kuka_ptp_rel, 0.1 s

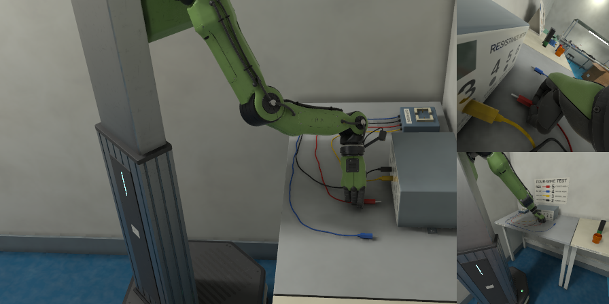R joints -1 32 65 -91 134, 272 -529 -5, 1 -11 -99, -76 -65 6, 0, tips 18 37 105, 19 53 107, 6 43 66, -10 41 58. Torso joints 853. Base. Camera -705 -1388 1061, 46 69 -56, 79 -60 -9

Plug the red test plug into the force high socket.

GRIP(0.3)
